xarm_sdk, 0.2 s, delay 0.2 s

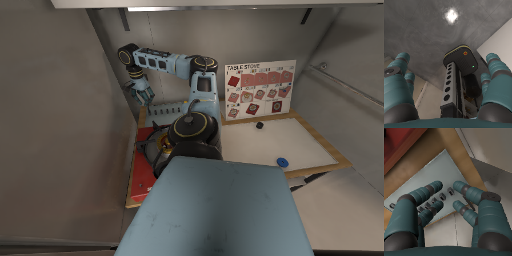R 367 -600 992, 0 0 -100, 95 -32 0, 15, tips 19 -16 131, 19 15 131, -19 16 131, -19 -16 131. L 155 459 1133, -4 7 -100, 83 -55 -7, 112, tips 19 66 131, 19 -66 131, -19 -66 131, -19 66 131. Base. Head -83 48. Camera 60 -79 1395, 8 -67 -74, -99 -12 0
right.set_servo_cartesian([366.8, -600.0, 991.9, -179.9, -0.1, 71.3])
right.set_gripper_position(113)
right.move_thumb(18.7, -15.5, 131.2)
right.move_index(18.6, 15.5, 130.8)
right.move_middle(-18.6, 15.9, 130.8)
right.move_ring(-18.6, -15.5, 131.1)
left.set_servo_cartesian([155.5, 458.6, 1133.2, -175.7, -1.9, 56.4])
left.set_gripper_position(850)
left.move_thumb(18.6, 66.1, 131.1)
left.move_index(18.6, -66.1, 131.0)
left.move_middle(-18.6, -66.1, 131.0)
left.move_ring(-18.6, 66.1, 131.0)
base.move(0.0, 0.0, 0.0)
head.move(-83.0, 47.6)

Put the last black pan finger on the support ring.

right.set_servo_cartesian([395.8, -666.3, 955.8, -179.9, 0.1, 106.1])
right.set_gripper_position(111)
right.move_index(18.6, 15.4, 130.8)
right.move_middle(-18.6, 15.6, 130.7)
right.move_ring(-18.6, -15.6, 131.0)
left.set_servo_cartesian([155.7, 458.5, 1133.2, -175.7, -1.9, 56.4])
